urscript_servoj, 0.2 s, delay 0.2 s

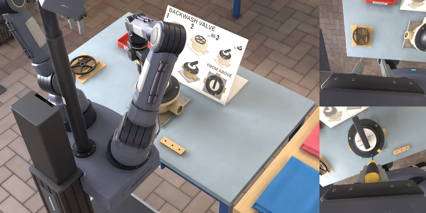R joints -28 30 22 106 -26 65 81, 334 26 261, -1 -1 -100, -29 -96 1, 29. L joints 0 -4 -17 108 -22 71 -12, 326 376 308, 0 0 -100, -1 -100 0, 46. Torso joints 566. Base. Camera -645 -980 1540, 50 47 -73, 65 -76 -5
servoj([-0.4845, 0.5289, 0.3821, 1.8423, -0.4609, 1.1350, 1.4126]) # right
rq_move(188) # right
servoj([0.0082, -0.0735, -0.2984, 1.8872, -0.3765, 1.2368, -0.2039]) # left
rq_move(147) # left
set_torso([0.566])
set_base([0.000, 0.000, 0.0000])

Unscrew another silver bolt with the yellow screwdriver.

servoj([-0.6348, 0.5084, 0.1833, 1.8380, -0.3619, 1.0920, 2.2751]) # right
rq_move(255) # right
set_base([0.000, 0.000, 0.0006])
